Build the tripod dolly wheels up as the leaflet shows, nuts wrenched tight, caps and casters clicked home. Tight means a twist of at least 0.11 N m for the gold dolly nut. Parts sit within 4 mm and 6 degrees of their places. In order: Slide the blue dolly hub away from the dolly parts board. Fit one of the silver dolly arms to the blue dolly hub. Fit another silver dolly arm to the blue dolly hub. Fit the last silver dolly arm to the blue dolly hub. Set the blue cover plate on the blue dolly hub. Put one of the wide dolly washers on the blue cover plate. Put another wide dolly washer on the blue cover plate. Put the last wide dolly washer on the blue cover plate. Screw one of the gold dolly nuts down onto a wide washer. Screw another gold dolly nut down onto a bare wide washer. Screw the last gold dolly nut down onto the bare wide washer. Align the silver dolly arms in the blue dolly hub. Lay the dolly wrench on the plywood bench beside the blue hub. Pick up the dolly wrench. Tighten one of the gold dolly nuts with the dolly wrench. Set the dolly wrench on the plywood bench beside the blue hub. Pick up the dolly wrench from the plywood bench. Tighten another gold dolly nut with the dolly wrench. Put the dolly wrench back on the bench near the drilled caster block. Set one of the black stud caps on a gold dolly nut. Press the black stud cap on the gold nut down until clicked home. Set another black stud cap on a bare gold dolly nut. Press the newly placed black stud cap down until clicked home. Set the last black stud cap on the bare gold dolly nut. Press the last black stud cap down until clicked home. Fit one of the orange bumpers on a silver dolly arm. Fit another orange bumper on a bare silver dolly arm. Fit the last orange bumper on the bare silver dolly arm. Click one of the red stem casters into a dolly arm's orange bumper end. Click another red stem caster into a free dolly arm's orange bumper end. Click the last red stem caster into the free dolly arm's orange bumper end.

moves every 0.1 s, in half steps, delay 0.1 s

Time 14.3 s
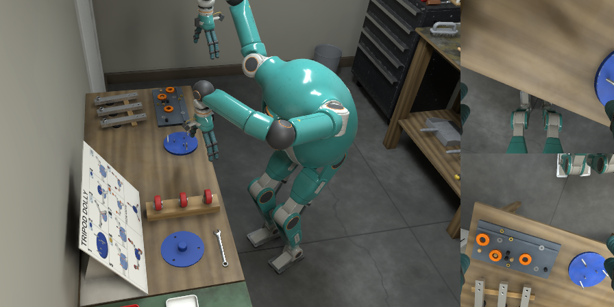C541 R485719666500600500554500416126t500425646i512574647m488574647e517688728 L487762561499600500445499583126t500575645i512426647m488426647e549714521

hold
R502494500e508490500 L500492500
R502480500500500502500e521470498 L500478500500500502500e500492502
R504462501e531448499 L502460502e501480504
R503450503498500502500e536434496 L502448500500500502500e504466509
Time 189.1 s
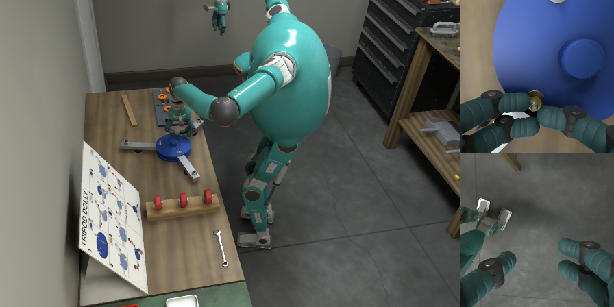C541 R501743756500600500466500594039t500471645i512528646m488528646e555694806 L463785602499600500400499497001t500509629i512486630m488495629e506710543

L506500496502614501500t500493496m500503499
L504500495502614501500i500507497
L503500493500614500500e506490496
L501500492500614500500i500508497e503490499
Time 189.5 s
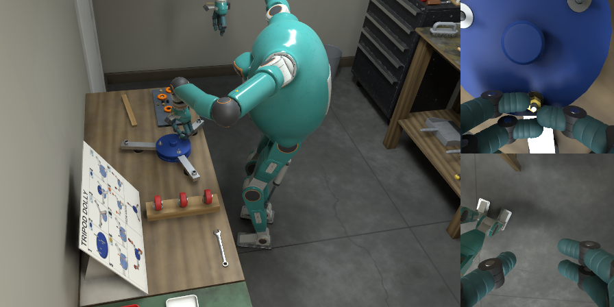C541 R501743756500600500466500594039t500471645i512528646m488528646e555694806 L465785602499600500431499573000t500508629i512486631m488498628e507710543

L500500491500596500500
L499500493500552500500
L498500495500516500500
hold
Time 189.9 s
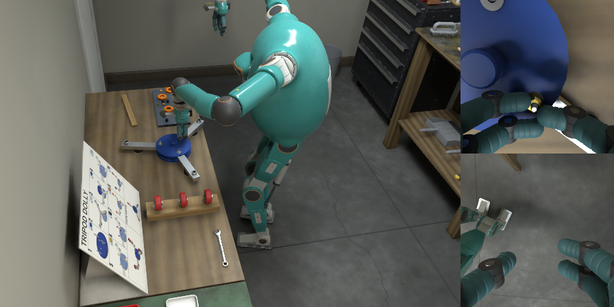C541 R501743756500600500466500594039t500471645i512528646m488528646e555694806 L465785601500600500489500599000t500509629i512487631m488498628e507709542

hold
L496500494t500495497i500505498
L495500491499488502500t500499500i500501500m500501500
L494502493497448501500t500501500i500499500m500499500
L493502497498406499500t500502500i500496500m500497500
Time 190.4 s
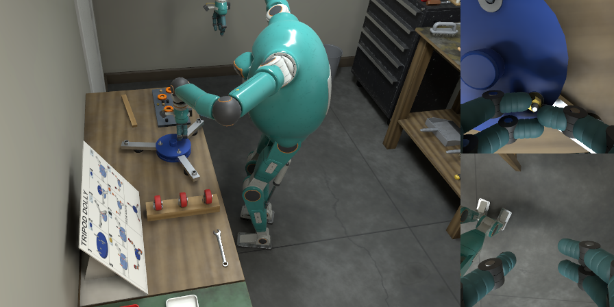C541 R501743756500600500466500594039t500471645i512528646m488528646e555694806 L465785601500600501488499599000t500509630i512487631m488499628e507709542

L494502499498386499500t500503499i500495500m500495500
L496502500498384499500i500498500
L495502502500384500500t500502499i500502500e497500503
L494500504500384500500t500501500
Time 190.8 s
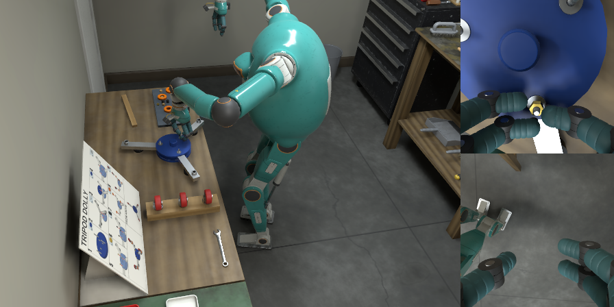C541 R500743756500600500466500594039t500471645i512528646m488528646e555694806 L464785601500600499424500565006t500513630i512484631m488495628e506710543

L495498502500384500500t500501500i500503500m500495501
L496502500498386499500m500494501
L494500499498386499500m500495501
L494500499500392500500m500497501
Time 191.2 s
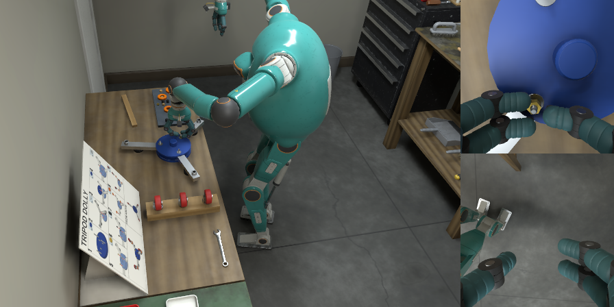C541 R501743756500600500466500594039t500471645i512528646m488528646e555694806 L463785601500600500401500486008t500514629i512487631m488491629e506711543

L496500498500434500500
L498500499500476500500i500502499
hold
hold
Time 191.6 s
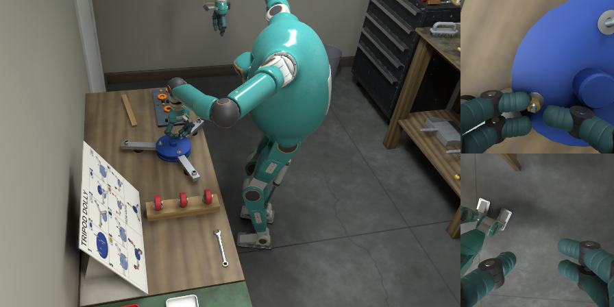C541 R501743756500600500466500594039t500471645i512528646m488528646e555694806 L463785601500600500421500439010t500514629i512486632m488488630e506711543

L498500504t500496501m500504501
L499500506499502502500t500495500i500501499
L500500504499504502500m500505500
L499500502500514500500t500496500m500505500e497492503
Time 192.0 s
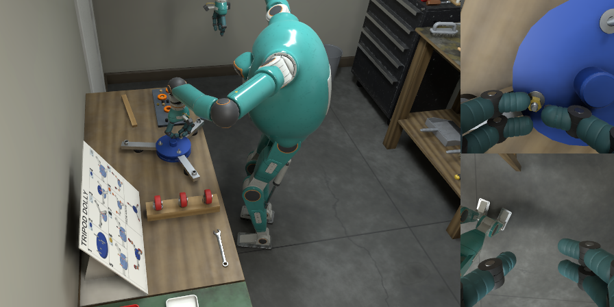C541 R501743756500600500466500594039t500471645i512528646m488528646e555694806 L463785601500600500421500439006t500511630i512486631m488490631e506711543

L502500501500552500500t500501500m500502500
L504500502502590501500t500499499i500503499m500501499
L506500501502610501500t500497497i500505498m500502498
L506500501500614500500t500494496i500507497m500504497
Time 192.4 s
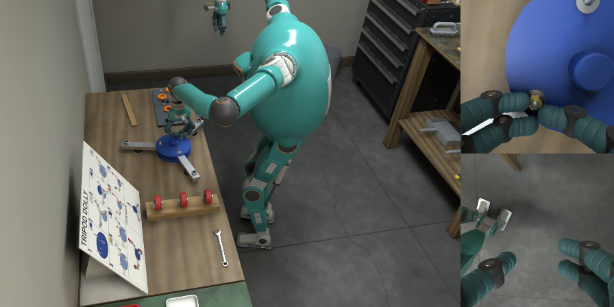C541 R501743756500600500466500594039t500471645i512528646m488528646e555694806 L463785602500600500404500471003t500509629i512486631m488494631e506710543

L505500498500614500500t500494496m500504497
L505500498500612500500t500493496i500508497m500504498
L504500495500614500500e503492497
L505500494500614500500
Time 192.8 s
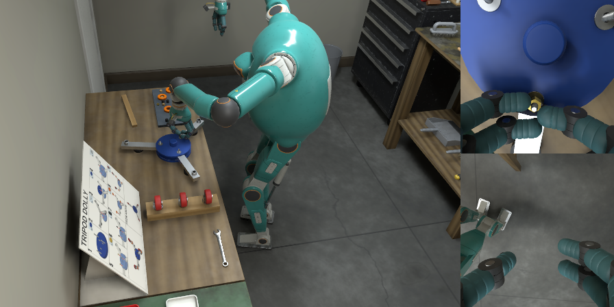C541 R501743756500600500466500594039t500471645i512528646m488528646e555694806 L464785602500600500414500551000t500509629i512487631m488497628e506710543

L503500493502614501500
L501500492502606501500
L499500493500566500500
hold
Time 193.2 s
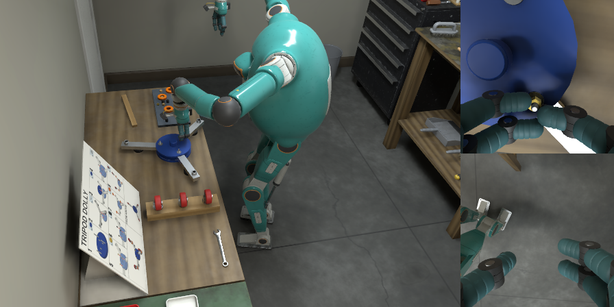C541 R501743756500600500466500594039t500471645i512528646m488528646e555694806 L465785601500600501479499598000t500509630i512487631m488498628e507709542

L497500497500504500500
hold
hold
L496500494497496501500t500494496i500506497
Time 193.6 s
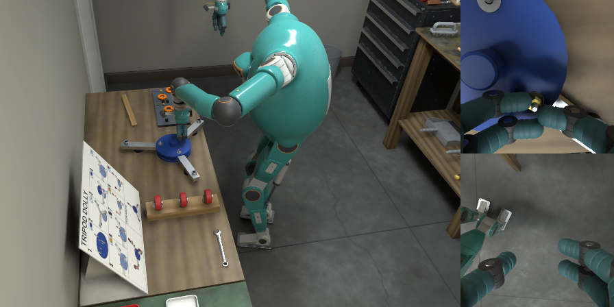C541 R501743756500600500466500594039t500471645i512528646m488528646e555694806 L466785601500600501491499600000t500509630i512487631m488498628e507709542

L494500493497486501500t500498499i500502499
L494502495498448499500t500501500i500499500m500499500
L495502498498408499500t500502500i500497500m500497500e497498503
L496502498498388499500t500503499i500495500m500496500
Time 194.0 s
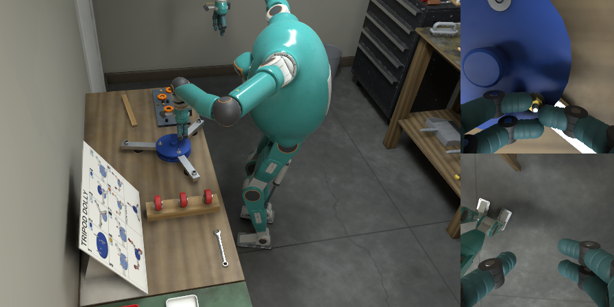C541 R501743756500600500466500594039t500471645i512528646m488528646e555694806 L465784601500600500475500597000t500510630i512488631m488498628e507710542

L495500502500382500500t500503499i500497500m500496500
L497502503500384500500i500501500
L495500502498386499500m500495501
L493500501498386499500i500503500m500494502
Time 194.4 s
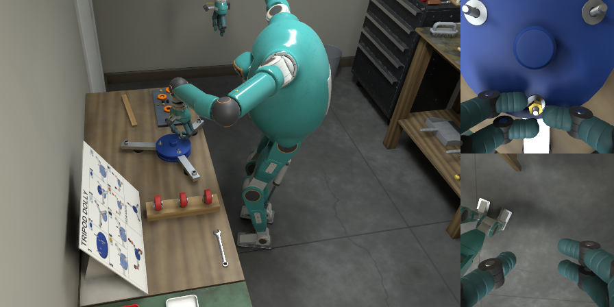C541 R501743756500600500466500594039t500471645i512528646m488528646e555694806 L464785601500600500411500546007t500513629i512484631m488494628e506710543

L493500501500384500500e497498503
L494500499500386500500m500496502
L495500498500394500500
L496500498500434500500
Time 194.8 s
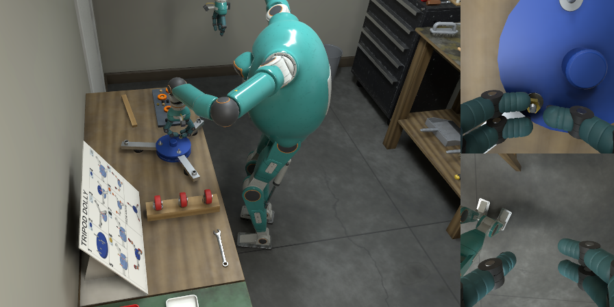C541 R501743756500600500466500594039t500471645i512528646m488528646e555694806 L463785601501600500407501464010t500514629i512486632m488489630e506710543

L497500501500476500500i500502499
hold
Li500502498
Li500503498
